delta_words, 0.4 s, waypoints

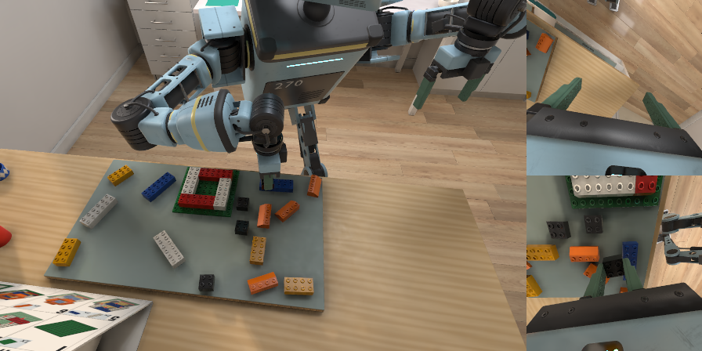R 9 587 467, 1 100 0, -10 0 99, 30. L 413 404 559, 0 100 0, 97 0 24, 110. Base. Camera 683, 0 77 63, 100 0 0

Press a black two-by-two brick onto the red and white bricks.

R left 79 down 1 away 42 cw 6 close 10 L right 0 B500500500
